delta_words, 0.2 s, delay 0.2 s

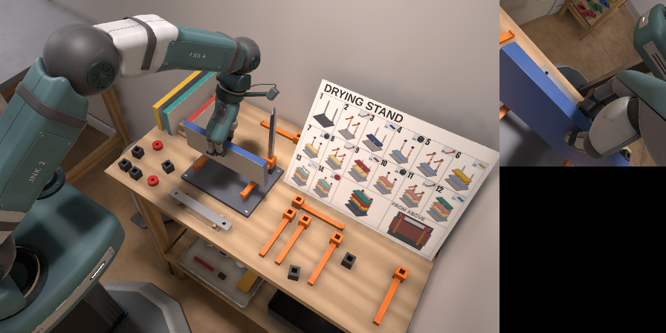R -60 715 616, 1 98 20, -54 17 -82, 12, tips 16 33 123, 24 60 125, 7 60 126. Base. Camera 874, 0 79 61, 100 -1 0

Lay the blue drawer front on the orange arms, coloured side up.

R up 67 tipaway 0 close 12t501521492i498488496m499487494 B500500500
